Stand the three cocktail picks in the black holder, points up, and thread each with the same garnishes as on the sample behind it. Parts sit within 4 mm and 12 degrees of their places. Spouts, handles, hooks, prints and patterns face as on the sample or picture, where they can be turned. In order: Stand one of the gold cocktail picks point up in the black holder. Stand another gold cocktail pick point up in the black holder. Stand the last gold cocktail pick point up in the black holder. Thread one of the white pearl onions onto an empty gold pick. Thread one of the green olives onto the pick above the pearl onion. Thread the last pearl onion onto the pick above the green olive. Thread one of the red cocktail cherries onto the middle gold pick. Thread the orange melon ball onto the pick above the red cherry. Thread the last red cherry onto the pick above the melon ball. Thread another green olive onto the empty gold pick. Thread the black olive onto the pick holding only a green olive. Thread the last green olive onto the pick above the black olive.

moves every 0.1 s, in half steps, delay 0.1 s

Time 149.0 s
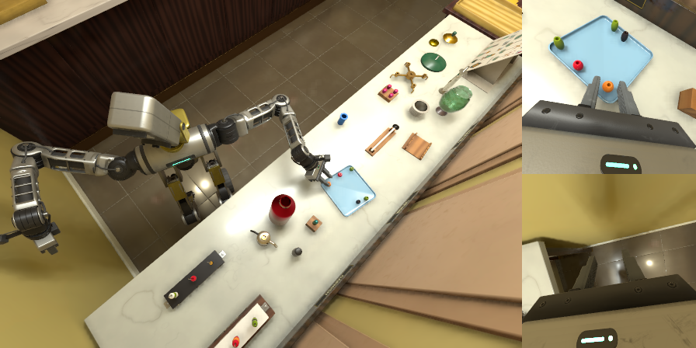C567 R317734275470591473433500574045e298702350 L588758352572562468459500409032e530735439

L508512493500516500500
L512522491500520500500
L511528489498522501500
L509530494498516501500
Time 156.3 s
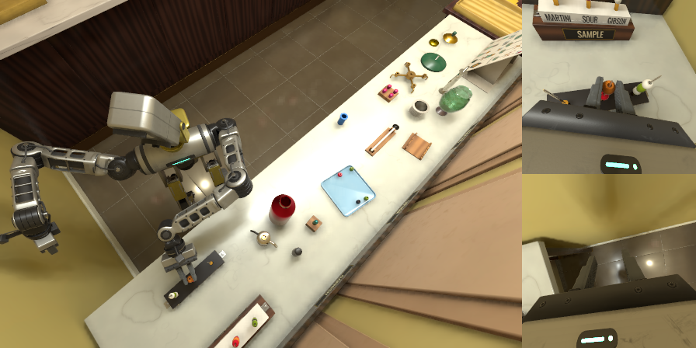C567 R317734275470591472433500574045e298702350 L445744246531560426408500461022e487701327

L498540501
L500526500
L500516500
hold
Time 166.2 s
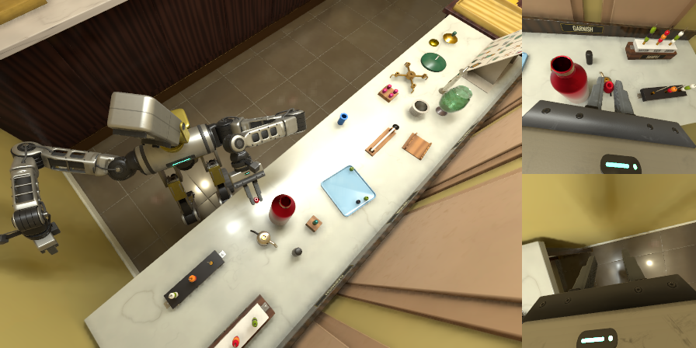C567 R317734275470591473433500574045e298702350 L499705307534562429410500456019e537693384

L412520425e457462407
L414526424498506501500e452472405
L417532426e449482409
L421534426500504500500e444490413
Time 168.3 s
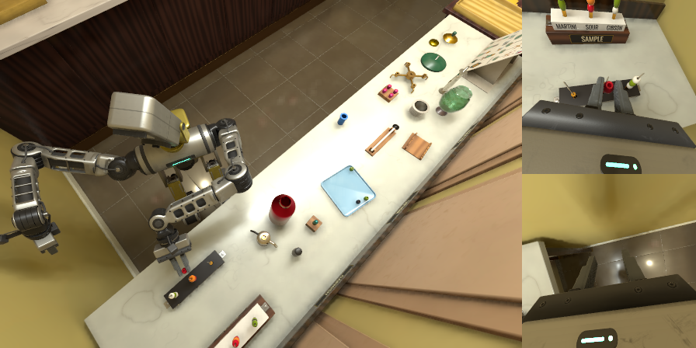C567 R317734275470591473433500574045e298702350 L441731253531561427408500461019e487694329

L514504471
L511502478
L507502484
L506504489
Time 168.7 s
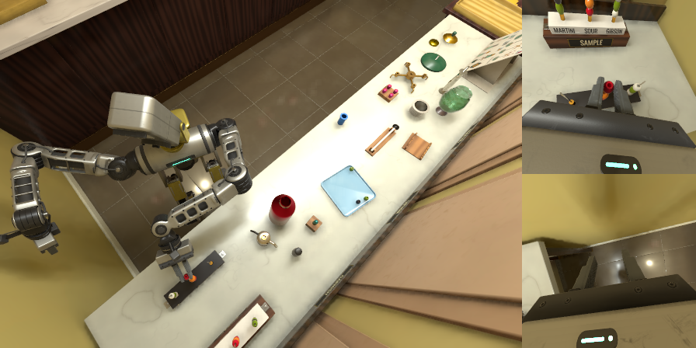C567 R317734275470591473433500574045e298702350 L444731248531561427408500461019e487696329

L504506494
L501506497
L500508500
L500514500
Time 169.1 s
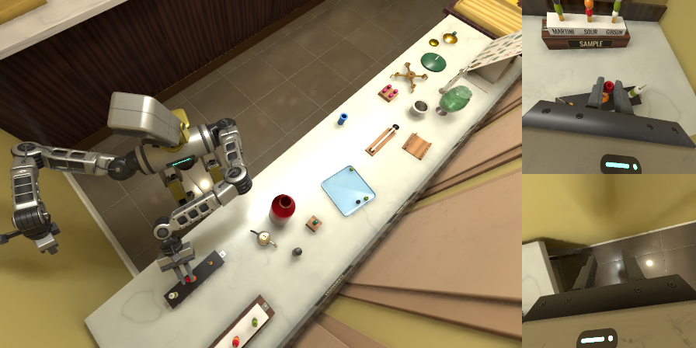C567 R317734275470591473433500574045e298702350 L445733246531561427408500461019e487697328

L500524500
L500534500
L500546500
L500552500
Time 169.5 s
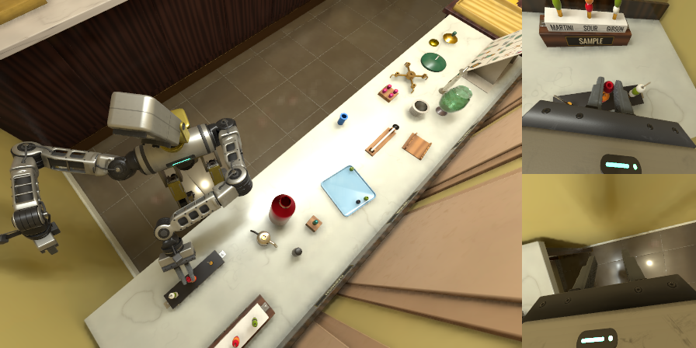C567 R317734275470591473433500574045e298702350 L445737246531561427408500461019e487699328

L498546501
L498536501
L500520500
hold
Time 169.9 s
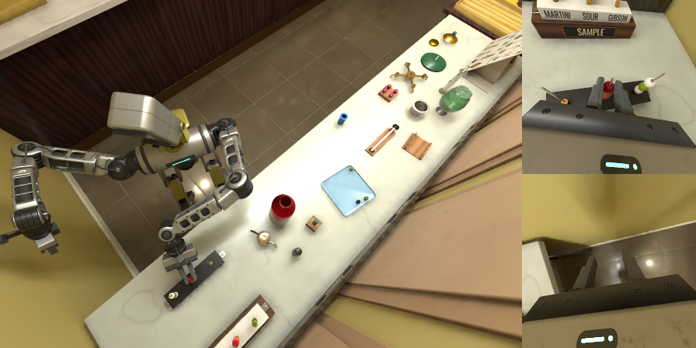C567 R317734275470591473433500574045e298702350 L445745246531560427408500461019e488702326

L500510500503500501500
hold
L500500500500500500500
hold
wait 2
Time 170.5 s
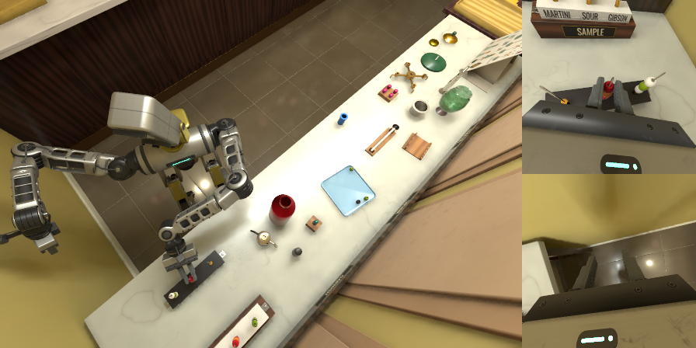C567 R317734275470591473433500574045e298702350 L445745246531560426408500461019e488702326

L500502500500500500510
hold
hold
hold
hold
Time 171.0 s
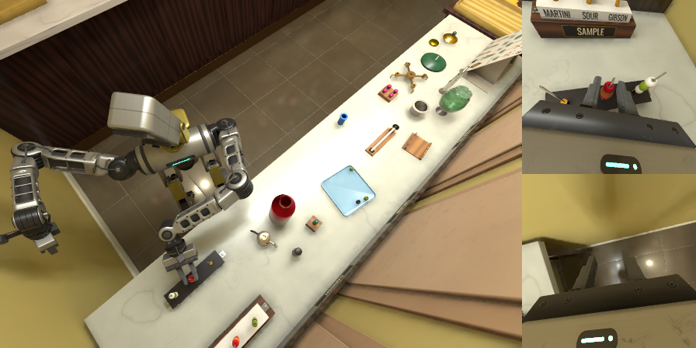C567 R317734275470591473433500574045e298702350 L445745246531560426408500461029e488703326

L497500510503500501500
L493498524
L494480543501500502497
L500458560500500500500
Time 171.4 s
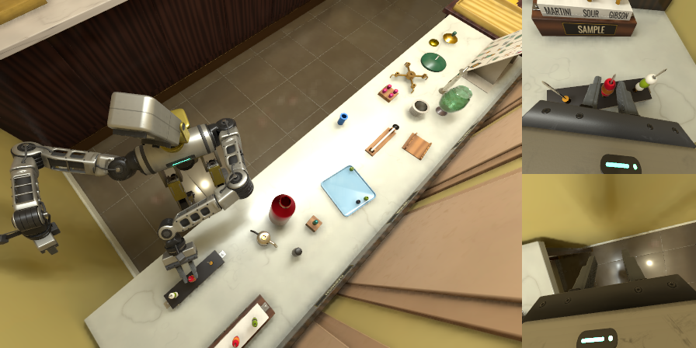C567 R317734275470591473433500574045e298702350 L444745249530561427408500461029e488702327

L517434569
L534422568
L548420567
L556424566
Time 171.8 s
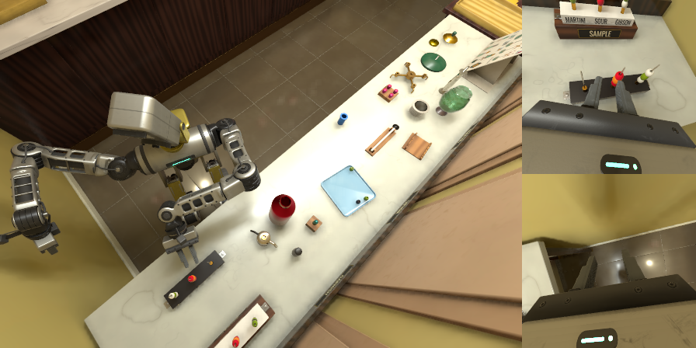C567 R317734275470591473433500574045e298702350 L447733262530561427408500461026e496694333

L563428567
L572434568
L578442566e571480575
L582450566e570488580
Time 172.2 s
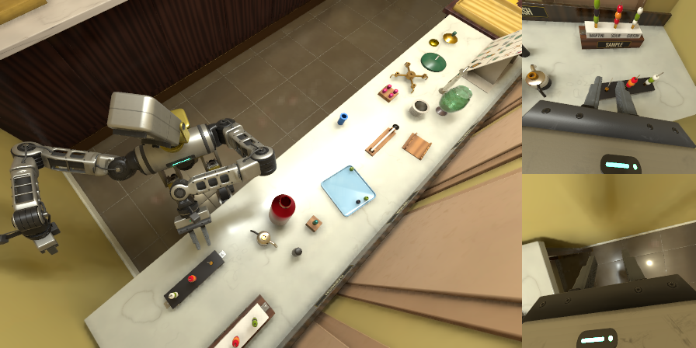C567 R317734275470591473433500574045e298702350 L460718277530561427408499461026e510687345

L586454565e572500583
L590460565e569510587
L592466564e564520591
L594470564e556526592
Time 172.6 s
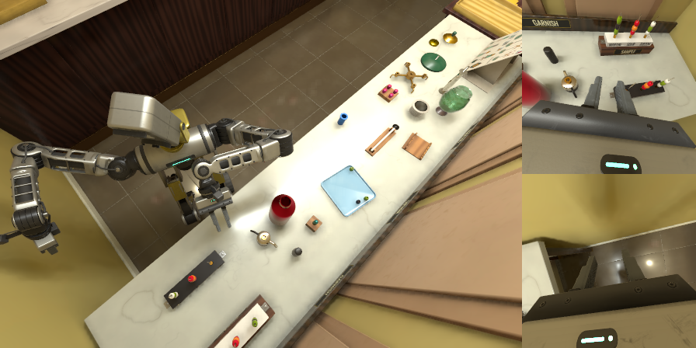C567 R317734275470591473433500574045e298702350 L479708290530561427408499462026e526687362

L595476561503496501500e551532591
L599482560503492501500
L599486560503488501500
L602490561503486503500
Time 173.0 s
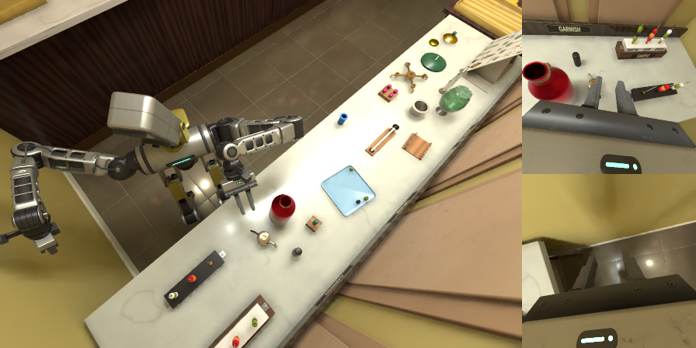C567 R317734275470591473433500574045e298702350 L499703303532562428409499459026e537694382

L603494560506482504500
L605500559506478504500
L605504559505474502500
L605506559503472503500
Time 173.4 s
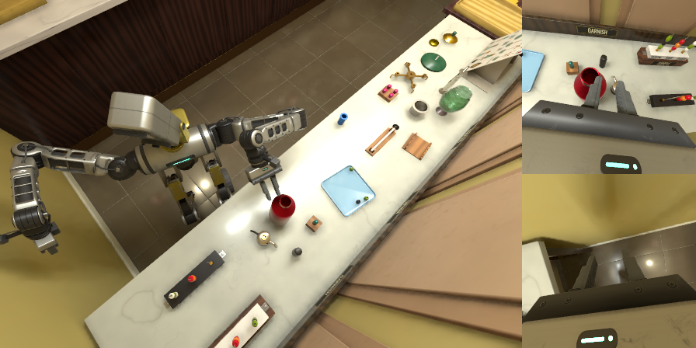C567 R317734275470591473433500574045e298702350 L521701316538565435415498448026e542703398

L605508559503470503500
L605514557505468502500
L606518557505466502500
L606522557503466503500
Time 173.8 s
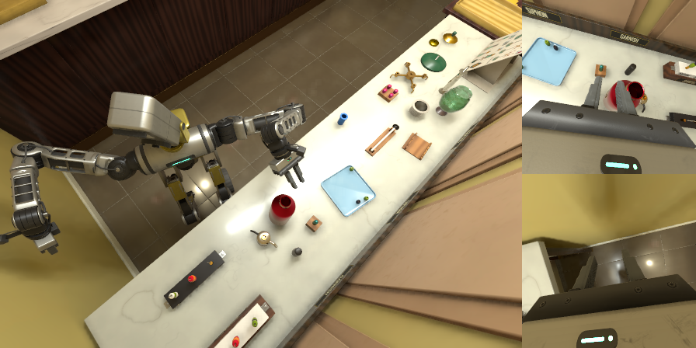C567 R317734275470591473433500574045e298702350 L544703329550568446428498431026e543711408

L605524557503466501500
L604528556502464499500
L602532556501462497500
L602538556501462497500
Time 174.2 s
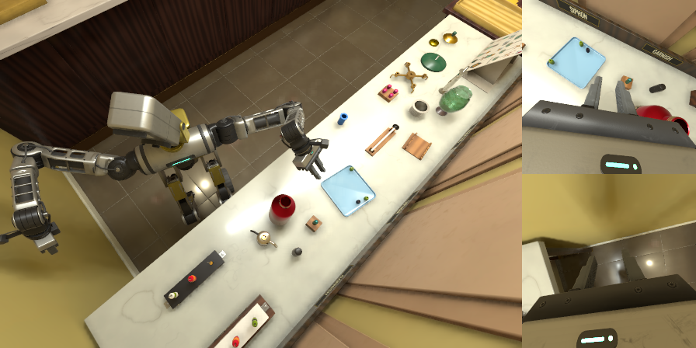C567 R317734275470591473433500574045e298702350 L569709342562570464450499413026e542718417

L599542555501462497500
L597546554500462496500
L593552551500464494500
L591558550499464492500
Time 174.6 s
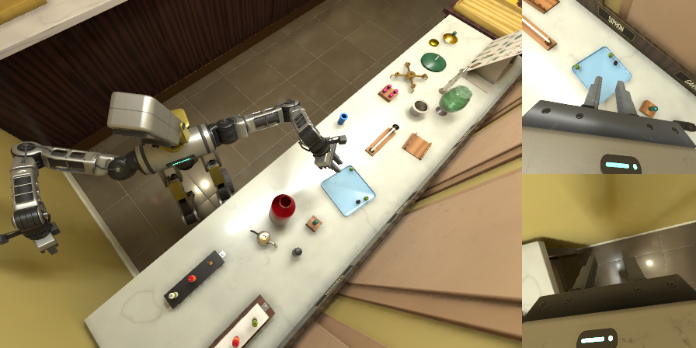C567 R317734275470591473433500574045e298702350 L590719354571568483476500403026e540722422

L586566548499466492500
L579574546499468492500
L568582542499472492500
L558590537497478493500e494514513
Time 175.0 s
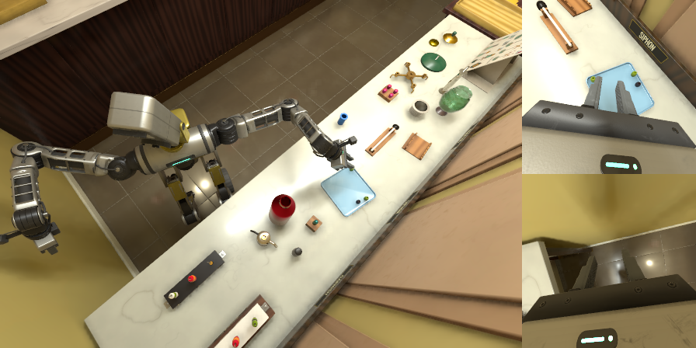C567 R317734275470591473433500574045e298702350 L607731363576565499498501400026e539724425

Re497506499 L544592530498486494500e494516513
L530588522499494498500e494514511
L518566512
L508548510
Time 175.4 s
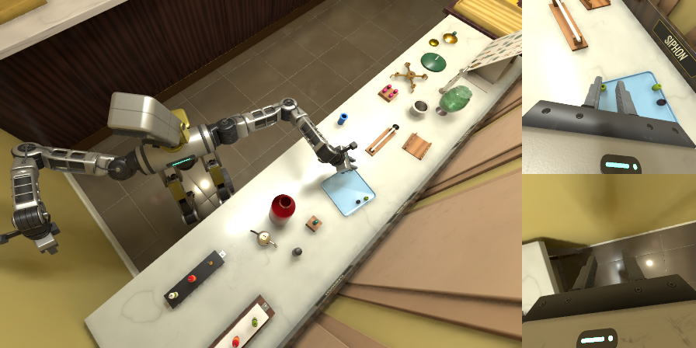C567 R317734275470591473433500574045e298703350 L617752370578562507510500400026e538727428

L503524503500500500500
L501508502
hold
hold
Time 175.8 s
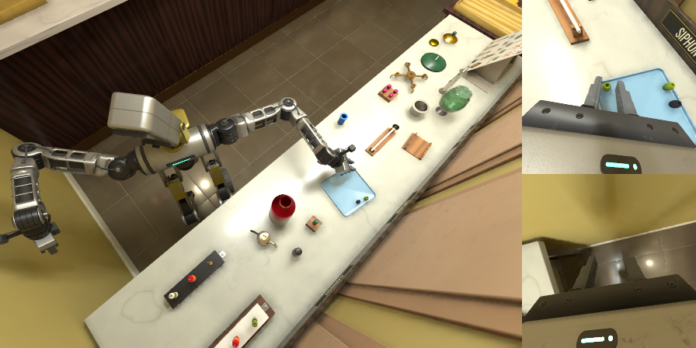C567 R317734275470591473433500574045e298703350 L618757371578562507510500400026e538727428

hold
L506502500500490500500
L515504500500482500500
L514506499500480500500
L510508503502482499500
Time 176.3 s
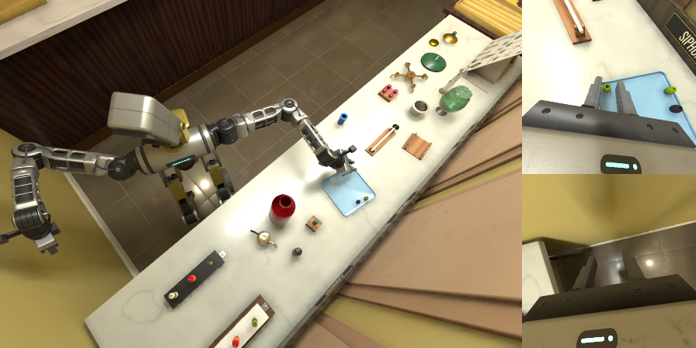C567 R317734275470591473433500574045e298703350 L619757371578562512516500401026e539726425

L503510503502486499500
L501512502500490500500
L500516500
L500522500
